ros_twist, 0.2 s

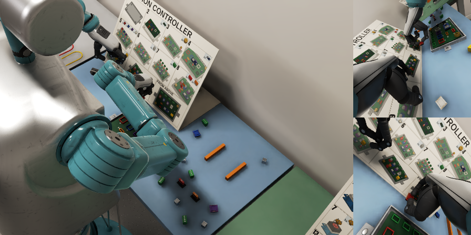R 394 111 862, 3 1 -100, 100 0 3, 4, tips 18 34 106, 18 60 108, 6 44 63. L 408 295 881, 1 -2 -100, -50 86 -3, 23, tips 17 -20 106, 17 -73 108, 6 -44 74. Base. Camera -134 -653 1917, 42 47 -78, 76 -65 1

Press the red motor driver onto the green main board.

right_twist: {linear: {x: 0.000, y: 0.000, z: 0.000}, angular: {x: 0.00, y: 0.00, z: 0.00}}
right_gripper: {position: 0.000}
right_thumb: {thumb_x: 0.000, thumb_y: 0.000, thumb_z: 0.000}
right_index: {index_x: 0.000, index_y: 0.000, index_z: 0.000}
right_middle: {middle_x: 0.000, middle_y: 0.000, middle_z: 0.000}
left_twist: {linear: {x: 0.000, y: 0.000, z: 0.000}, angular: {x: 0.00, y: 0.00, z: 0.00}}
left_gripper: {position: 0.023}
left_thumb: {thumb_x: 0.000, thumb_y: 0.000, thumb_z: 0.000}
left_index: {index_x: 0.000, index_y: 0.000, index_z: 0.000}
left_middle: {middle_x: 0.000, middle_y: 0.000, middle_z: 0.000}
cmd_vel: {linear: {x: -0.063, y: -0.005}, angular: {z: 0.00}}
